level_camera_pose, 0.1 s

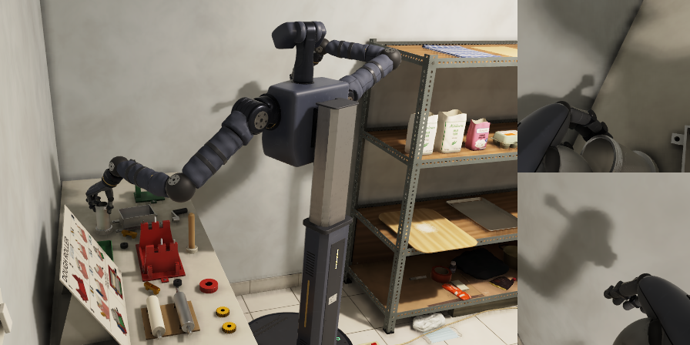R 209 513 2406, 0 100 0, -68 0 73, 96, tips 15 -12 123, 21 106 124, 4 106 125, -13 107 122, -28 104 102. L -556 866 1765, 0 100 0, 92 0 -38, 42, tips 15 -18 124, 24 -75 125, 6 -75 125, -10 -40 62, -21 -39 56. Base. Camera 961, 1 37 93, 100 -4 0
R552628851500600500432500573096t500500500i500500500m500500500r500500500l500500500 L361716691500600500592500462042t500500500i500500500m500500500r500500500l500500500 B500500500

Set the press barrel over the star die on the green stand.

L361711691500600500594500466027t502477495i499513498m499512497r500500498l500499498
